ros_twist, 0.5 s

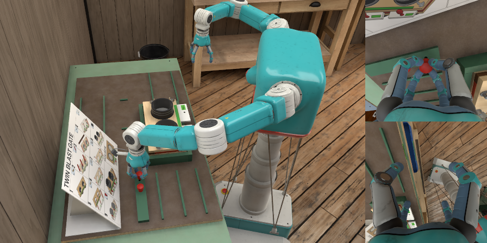R 402 -263 197, 0 0 -100, -87 50 0, 111, tips 0 -62 123, 62 0 123, 0 62 123, -62 0 123. L 526 453 71, 0 1 -100, 78 -63 -1, 19, tips 0 15 122, 16 0 123, 0 -17 123, -16 0 122. Base. Camera 208 1291 1135, 13 -73 -67, -98 -20 2

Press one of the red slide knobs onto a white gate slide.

right_twist: {linear: {x: 0.000, y: 0.000, z: 0.000}, angular: {x: 0.00, y: 0.00, z: 0.00}}
right_gripper: {position: 0.112}
right_thumb: {thumb_x: 0.000, thumb_y: 0.000, thumb_z: 0.000}
right_index: {index_x: 0.000, index_y: 0.000, index_z: 0.000}
right_middle: {middle_x: 0.000, middle_y: 0.000, middle_z: 0.000}
right_ring: {ring_x: 0.000, ring_y: 0.000, ring_z: 0.000}
left_twist: {linear: {x: -0.027, y: -0.112, z: 0.141}, angular: {x: 0.00, y: 0.00, z: -0.29}}
left_gripper: {position: 0.004}
left_thumb: {thumb_x: 0.000, thumb_y: 0.000, thumb_z: 0.000}
left_index: {index_x: 0.000, index_y: 0.000, index_z: 0.000}
left_middle: {middle_x: 0.000, middle_y: 0.000, middle_z: 0.000}
left_ring: {ring_x: 0.000, ring_y: 0.000, ring_z: 0.000}
cmd_vel: {linear: {x: 0.000, y: 0.000}, angular: {z: 0.000}}
